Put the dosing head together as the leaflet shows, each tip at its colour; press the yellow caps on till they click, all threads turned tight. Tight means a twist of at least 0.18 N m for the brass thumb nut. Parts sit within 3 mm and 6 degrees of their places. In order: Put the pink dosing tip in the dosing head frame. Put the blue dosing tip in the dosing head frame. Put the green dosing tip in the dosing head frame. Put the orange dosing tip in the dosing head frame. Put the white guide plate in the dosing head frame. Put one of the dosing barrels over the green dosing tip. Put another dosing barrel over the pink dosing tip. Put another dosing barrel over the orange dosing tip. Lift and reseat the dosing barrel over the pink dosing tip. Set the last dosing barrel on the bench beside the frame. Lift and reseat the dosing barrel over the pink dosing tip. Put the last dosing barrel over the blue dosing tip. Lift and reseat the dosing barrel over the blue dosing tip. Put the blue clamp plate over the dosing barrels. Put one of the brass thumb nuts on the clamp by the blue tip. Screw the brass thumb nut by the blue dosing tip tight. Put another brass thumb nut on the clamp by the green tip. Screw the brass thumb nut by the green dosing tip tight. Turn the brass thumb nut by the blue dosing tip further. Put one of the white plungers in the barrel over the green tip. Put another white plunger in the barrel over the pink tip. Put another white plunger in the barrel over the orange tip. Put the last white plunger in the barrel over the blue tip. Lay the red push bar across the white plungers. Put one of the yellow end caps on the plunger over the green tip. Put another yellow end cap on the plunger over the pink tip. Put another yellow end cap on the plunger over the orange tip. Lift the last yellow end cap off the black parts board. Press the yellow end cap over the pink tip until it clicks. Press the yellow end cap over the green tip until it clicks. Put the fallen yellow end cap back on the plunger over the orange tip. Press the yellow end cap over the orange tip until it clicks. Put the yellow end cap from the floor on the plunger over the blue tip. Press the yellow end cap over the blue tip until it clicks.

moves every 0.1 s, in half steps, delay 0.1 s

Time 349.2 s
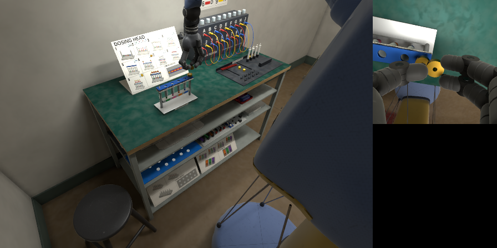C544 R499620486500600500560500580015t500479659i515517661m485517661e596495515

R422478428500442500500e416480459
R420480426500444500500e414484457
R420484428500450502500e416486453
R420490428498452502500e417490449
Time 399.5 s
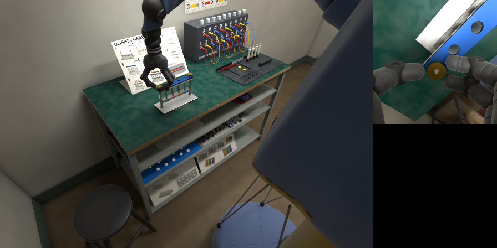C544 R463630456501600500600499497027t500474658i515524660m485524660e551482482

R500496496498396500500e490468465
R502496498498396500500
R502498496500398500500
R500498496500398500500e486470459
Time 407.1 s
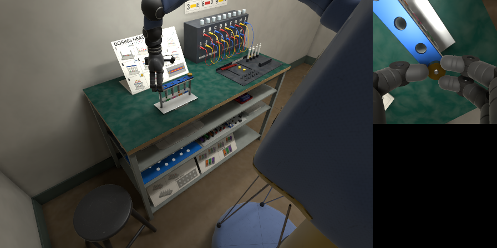C544 R463631457500600499486499401013t500480657i515516659m485516659e556501497

R500496496500550500500
R500498496500548500500
R500498496500536500500i500487493e498514504
R500498496500524500500
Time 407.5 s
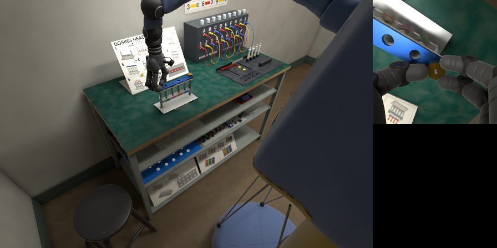C544 R464631457500600500454500411013t500480657i515515660m485515660e556504498

R500498496500518500500
R500498498500518500500
R500498498498518500500
R498498498498518500500
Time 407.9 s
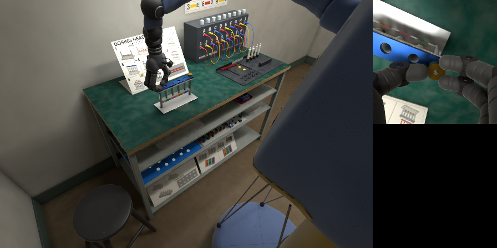C544 R464631456500600500443500418013t500480657i515514660m485516660e556506499

R498498498500518500500
R498498498500518500500
R498498498498518500500
R500498498500498500500
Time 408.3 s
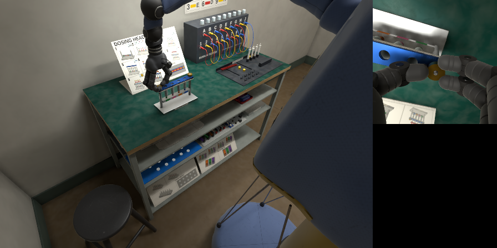C544 R464631456500600500433500426012t500480657i515513660m485517660e556507500

hold
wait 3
Rt500511495i500492495m500487494
R498496498t500505498i500496498m500494498
R498494498t500499500i500501500m500500501
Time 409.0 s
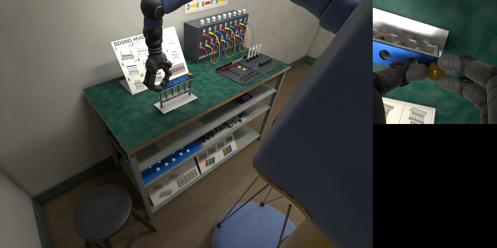C544 R464630456500600501436501423013t500480657i515513660m485517660e556507499

R500490498t500498500i500502500m500502500
R500474498t500497499i500504499m500503499
R504456502500494500500t500496500i500504499m500503499
R523442517500468500500t500495501i500510497m500505498e534458508
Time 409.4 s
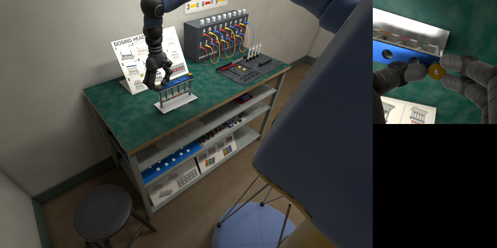C544 R465628457501600501437501422020t500477657i515518663m485522662e557505499

R548438535498442500500t500497501i500510496m500505497e561446519
R564466546498426500500i500507499m500502499e571458528
R563486552498420500500i500502500e565470526
R559494549498418498500i500499501e559474521
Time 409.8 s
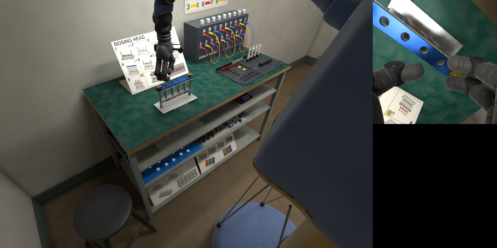C544 R477619467499600501485500401030t500474658i515526659m485526660e572494504

R556498545498420498500e555476517
R556498543500420498500
R560500543500420498500
R563506548500420500500
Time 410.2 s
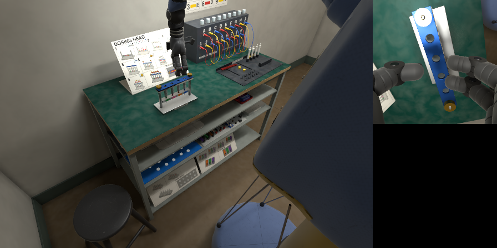C544 R490620477500600500546500411029t500474658i515525660m485525660e585488508

R562514547500428500500e555490517
R544522534500448500500e533496512
R527524518500460498500
R510514505500444498500
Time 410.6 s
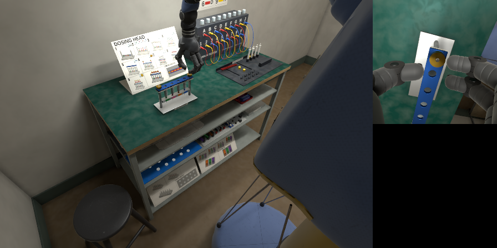C544 R500624486500600500579500439029t500474658i515525660m485525660e594487511

R502502498500420500500
R500496496500410500500e491476483
R500496496500408500500
R500496494500404500500
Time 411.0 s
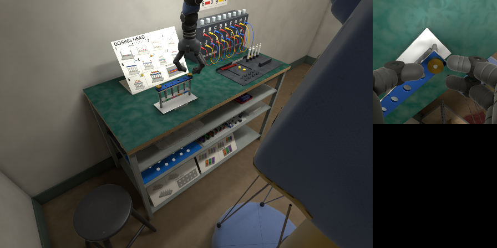C544 R500625486500600500600500501029t500474658i515525660m485525660e592482508

R500496496500406500500e489476481
R500498498500406500500
R500498496500406500500e489476481
R500496496500406500500
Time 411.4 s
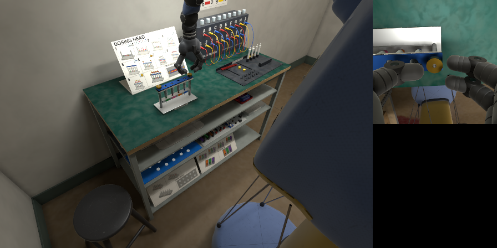C544 R500625486500600500574500567029t500474658i515525660m485525660e590476503

R502496496500406500500e489476479
R502498496498406500500
R502498496498404500500e489478479
R502498498500404500500
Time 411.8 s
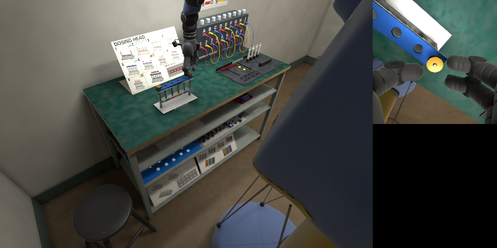C544 R501625485500600500510500600029t500474658i515525660m485525660e587470498

R500496498500414500500
R500496496500448500500
R500496498500482502500
hold
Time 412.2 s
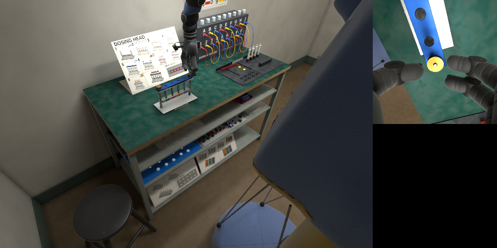C544 R501625485500600500468500595029t500474658i515525660m485525660e586467495

hold
R498508496
R498518494500500498500e489528517
R498520496e495536524
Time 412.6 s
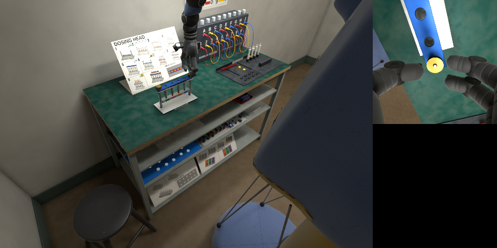C544 R501627485500600500468500595029t500474658i515525660m485525660e585469496

R498518498e501536526
R500512498e503532524
R500506496e505526520
Re503518512
